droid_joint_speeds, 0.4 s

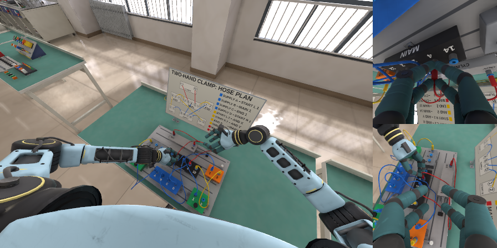R joints 22 40 -43 109 75 -60 45, 429 -41 226, 10 72 -69, 99 -13 0, 22, tips 19 -19 131, 19 19 131, -19 19 131, -19 -19 131. L joints 39 58 -94 109 20 -25 -56, 379 132 75, 38 -45 -81, 77 64 0, 0, tips 18 6 132, 19 -6 132, -19 -9 132, -19 8 132. Torso joints 888. Base. Camera 126 14 767, 58 11 -81, 18 -98 0

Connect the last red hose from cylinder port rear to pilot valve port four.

[0.00, 0.00, 0.00, -0.01, 0.00, 0.00, 0.00, 0.80, 0.000, 0.000, 0.000, 0.000, 0.000, 0.000, 0.000, 0.000, 0.000, 0.000, 0.000, 0.000, 0.00, 0.00, 0.00, -0.01, 0.00, 0.00, 0.00, 0.88, 0.000, 0.031, 0.003, 0.000, -0.040, 0.004, 0.000, -0.035, 0.005, 0.000, 0.042, 0.006, 0.001, 0.000, 0.000, 0.000]
